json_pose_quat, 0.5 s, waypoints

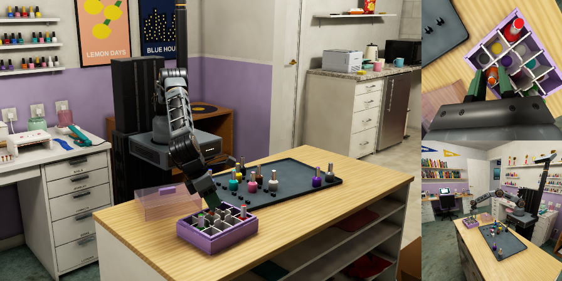R 612 -235 84, 20 38 -90, 88 -47 0, 26. Base. Camera 1461 -971 622, -72 62 -30, 65 76 0
{"arm": {"position": [0.612, -0.235, 0.084], "rotation": [0.114, -0.836, -0.504, -0.188], "gripper": 0.026}, "base": [0.000, 0.000, 0.000]}

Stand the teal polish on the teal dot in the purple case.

{"arm": {"position": [0.611, -0.233, 0.116], "rotation": [0.114, -0.833, -0.507, -0.187], "gripper": 0.029}}
